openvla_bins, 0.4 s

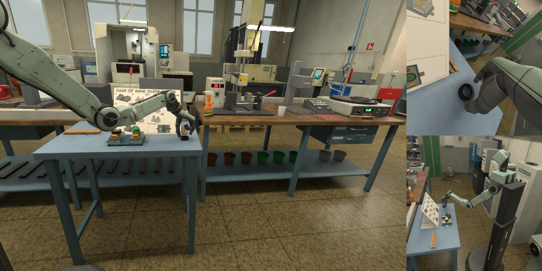R -110 -13 1161, -5 93 36, 82 -17 55, 39, tips 19 16 149, 20 96 150, 8 53 89, -13 48 80. Base. Camera 1320, 5 -93 -37

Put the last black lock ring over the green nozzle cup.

127 133 131 128 128 128 85 129 129 128 128 127 128 128 128 128 128 128 128 128 128 128
